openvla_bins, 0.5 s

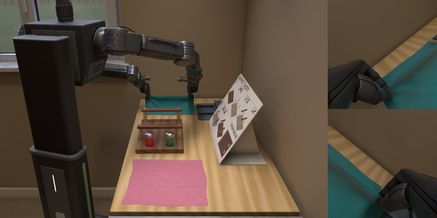R 148 -69 1796, -4 92 38, 7 -38 92, 0, tips 11 33 105, 14 43 105, 5 38 53, -9 36 47, -18 35 43. L -88 -71 1815, 28 91 30, -23 37 -90, 0, tips 14 -31 105, 16 -43 105, 6 -38 54, -9 -36 48, -19 -35 43. Base. Camera 700, -2 -92 -38

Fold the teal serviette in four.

132 61 126 128 144 135 0 128 128 128 128 128 128 128 128 128 128 128 128 128 128 128 134 55 141 129 144 135 0 128 126 128 128 130 127 128 128 128 128 128 127 128 128 128 128 128 128
